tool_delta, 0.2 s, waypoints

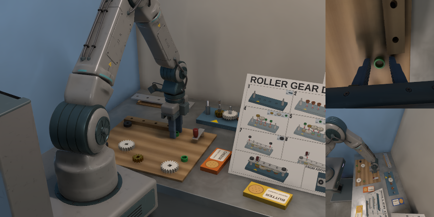R 10 741 1315, 0 100 -1, 48 1 88, 35. Base. Camera 765, -2 44 90, 100 5 0

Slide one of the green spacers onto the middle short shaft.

R500500500500500500474 B500500500
